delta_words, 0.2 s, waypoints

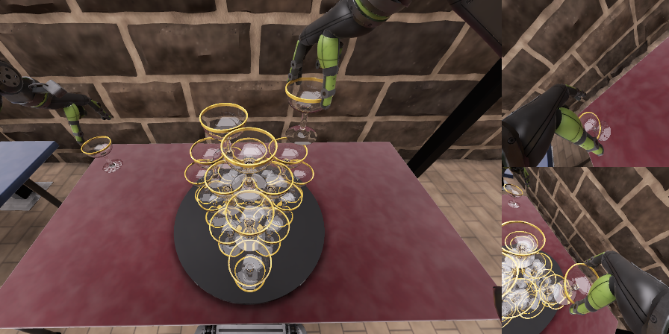R 111 174 353, 1 100 0, -40 1 92, 84, tips 15 -1 125, 24 100 126, 6 95 126, -10 43 56, -22 42 51. L -485 365 491, 1 100 0, -12 0 -99, 96, tips 15 12 123, 24 -105 124, 6 -106 126, -10 -40 66, -21 -39 59. Base. Head 0 48. Camera 546, 0 74 67, 100 0 0

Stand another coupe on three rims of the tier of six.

R left 38 down 2 near 20 ccw 2 close 15t501513502i500495501m500497500r500499500l500500500 L left 33 down 32 away 13 ccw 2t499500500i500500500m500499500r500500500l500500500 B500500500 E500501
